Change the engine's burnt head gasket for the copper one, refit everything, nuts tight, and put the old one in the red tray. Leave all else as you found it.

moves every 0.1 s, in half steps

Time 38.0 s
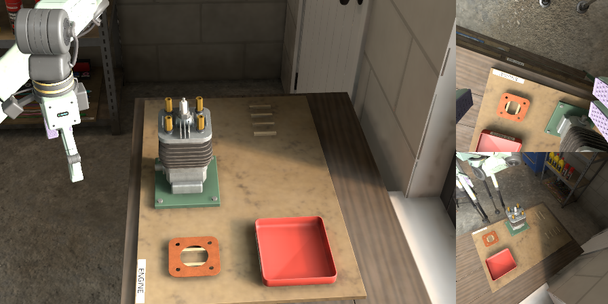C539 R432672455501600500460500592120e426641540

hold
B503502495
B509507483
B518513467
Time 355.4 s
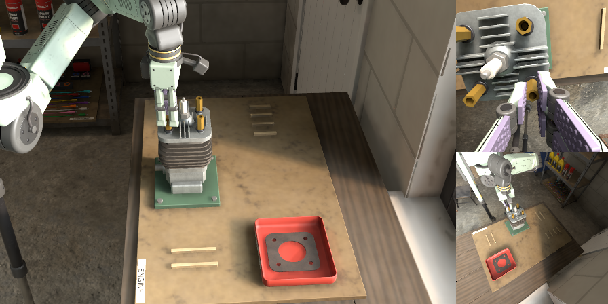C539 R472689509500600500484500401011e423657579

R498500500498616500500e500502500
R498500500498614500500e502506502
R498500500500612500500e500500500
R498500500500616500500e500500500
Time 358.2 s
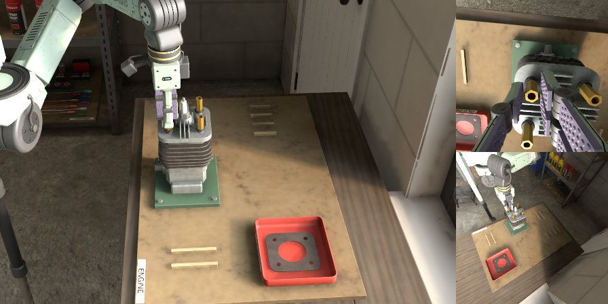C539 R471690509500600500474500597019e416649578

R500498500500388500500e502504502
R500500500500388500500e500500500
R500500500500388500500e496496498
R500500500500386500500e496494498
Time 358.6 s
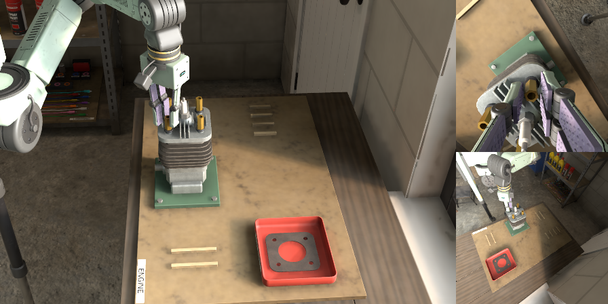C539 R472689509500600500410500544019e416648578

R500500500500384500500e500500500
R500500500500386500500e502504502
R500500500500388500500e502502500
R500500500500388502500e500500500
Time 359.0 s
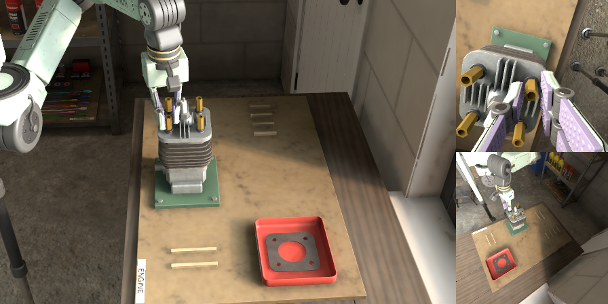C539 R472689509500600500405500470019e416648578

R500500500500384502500e500500500
R500500500500388500500e500500500
R500500500500386500500e500502502
R500500500500386500500e502504502
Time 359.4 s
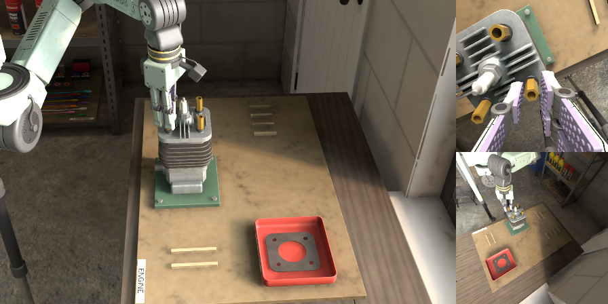C539 R471689509500600500471500404019e416648578

R500500500500386500500e504506500
R500500500500388500500e496494498
R500500500500388502500e494490496
R500500500500386502500e498496498
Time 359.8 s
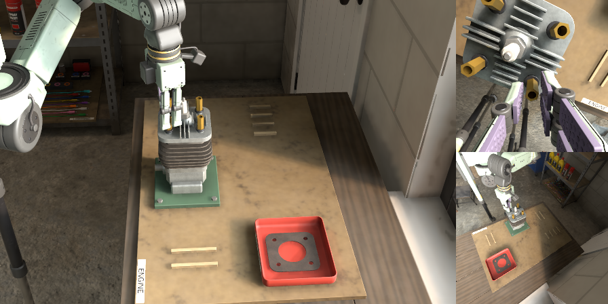C539 R471689509500600500554500416019e416648578

R500500500502384500500e502502500
R500500500502396500500e508508502
R500500500500434500500e508510504
R500500500500476500500
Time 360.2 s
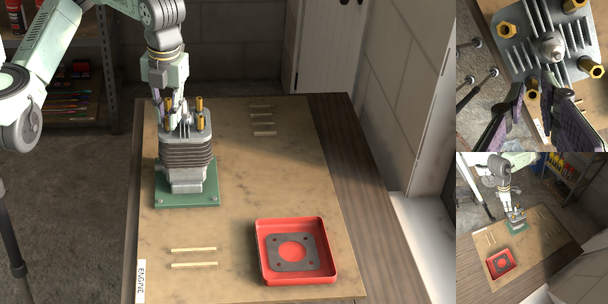C539 R471689509500600500595500470019e417649578

R500500500
hold
R500500500498502500481
R500500500498506500500
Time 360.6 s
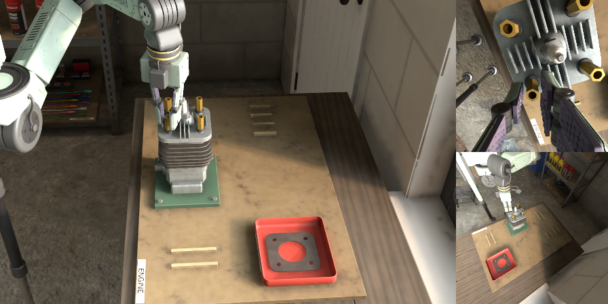C539 R472689509500600500597500474019e417649578

R500500500500516500500
R500500500500552500500
R500500500500592500500
R500500500500612500500e532542506
